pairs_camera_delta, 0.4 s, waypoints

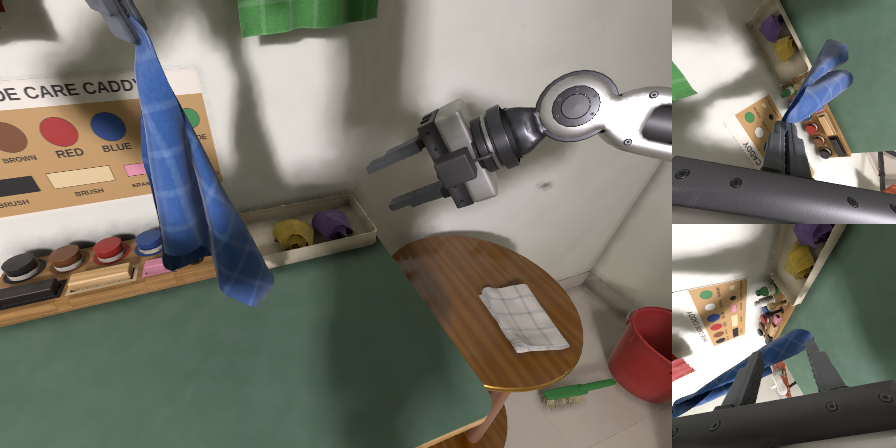R 70 -53 434, -77 28 58, 53 78 33, 50. L -189 -181 291, -3 37 93, -44 83 -35, 2. Base. Head -10 37. Camera 1265, 0 -80 -60

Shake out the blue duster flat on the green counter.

R: position x=+0 y=+0 z=+0 | L: position x=-10 y=-1 z=+3 rotation rx=+1.4 ry=-2.3 rz=+14.6 grip=+1 | head pan=+0.0 tilt=-0.1
